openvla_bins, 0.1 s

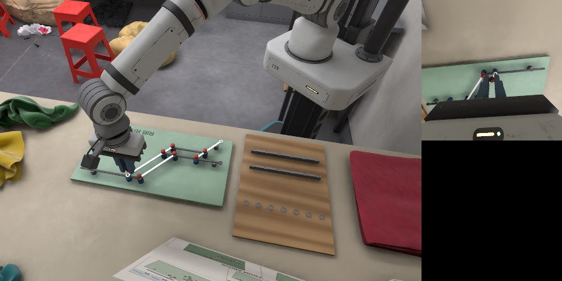R -210 69 679, -3 63 77, -98 -17 10, 11. Base. Camera 650, 2 -63 -77

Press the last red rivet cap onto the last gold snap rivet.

127 129 130 128 128 128 0 128 128 128
